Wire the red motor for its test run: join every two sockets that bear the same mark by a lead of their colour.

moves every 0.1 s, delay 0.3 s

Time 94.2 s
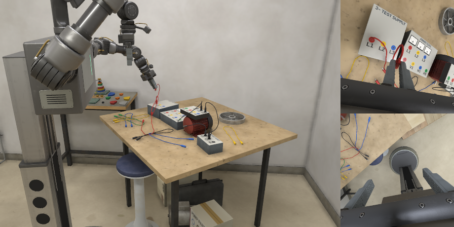C520 R458549551500600500511500401110e466471488 L479622724548587505567467433010e393544691

L560504512517494493500
L558503510518493492500
L555503504518492492500
L549507492518492493500
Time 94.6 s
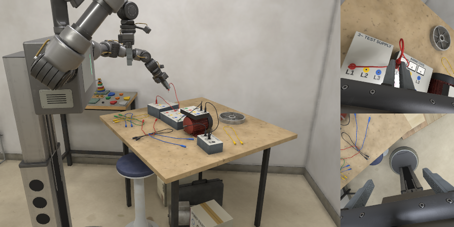C520 R458549551500600500511500401110e466471488 L502624730555580524567475430010e410549689

L539513478517493494500
L517522465515496498500
L494528458512498501500
L477528456508500503500e489507503
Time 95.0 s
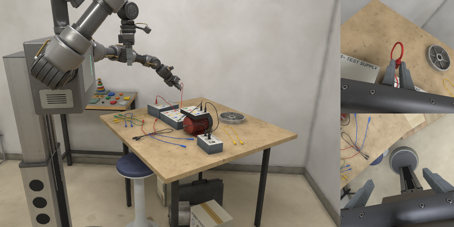C520 R458549551500600500511500401110e466471488 L523625732558567546572485432010e426556684

L472526459505500503500e490505503
L476528468
L485529478502499502500
L494521489
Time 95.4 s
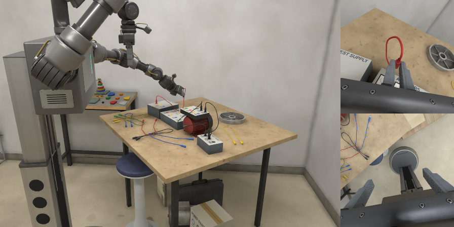C520 R458549551500600500511500401110e466471488 L525634718556557559574496433010e428562681

hold
hold
L499499500
hold
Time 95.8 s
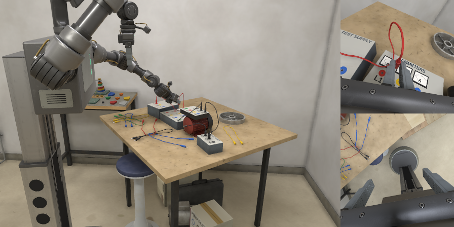C520 R458549551500600500511500401110e466471488 L518644708555557562575500434010e427565681

hold
hold
L493504505
L486507510
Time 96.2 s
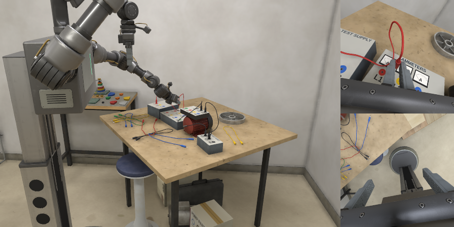C520 R458549551500600500511500401110e466471488 L517645708555557562575500434010e427565681

L481510512
L484509511
L490509507
L497509503
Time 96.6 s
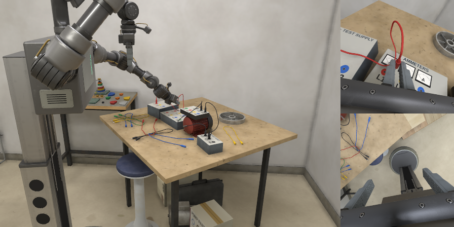C520 R458549551500600500511500401110e466471488 L515646710554557562575500434010e426565681

L500511499
L500510499
L500508500
L500506501
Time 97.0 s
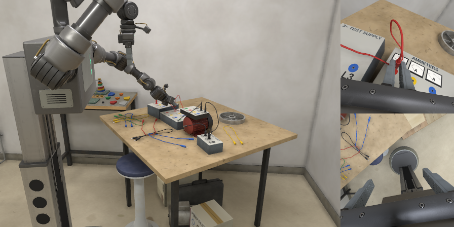C520 R458549551500600500511500401110e466471488 L511650713555557561575500434010e423566682

L501506500
L501506500
L501508500
L500511500
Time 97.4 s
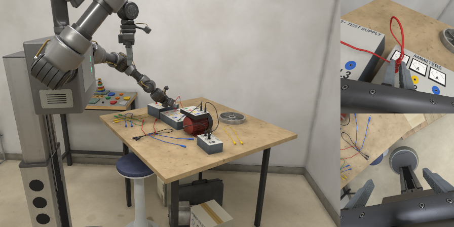C520 R458549551500600500511500401110e466471488 L511653713555557562575500434010e425568681

L500515499
L500518500
L500516500
hold
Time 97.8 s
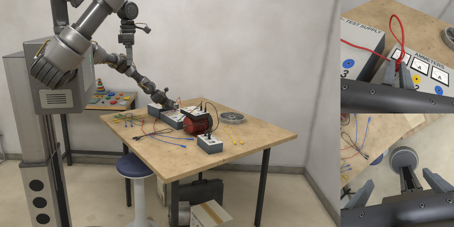C520 R458549551500600500511500401110e466471488 L511656713554557562575500434010e426570680

hold
hold
L500506500
L500501500498501503515
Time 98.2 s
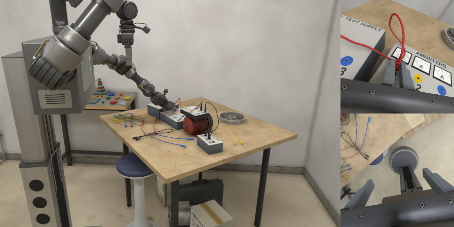C520 R457549550500600500511500401110e466471488 L511658713555555563575500434010e427573679

L500500499
L501498500
hold
L498495498
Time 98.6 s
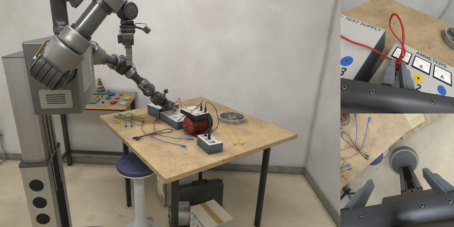C520 R458549551500600500511500401110e466471488 L511658713555556562575500434014e426572679

L490486492499500501500
L480475486498500503500
L466470483496501507503
L454472483494502511500
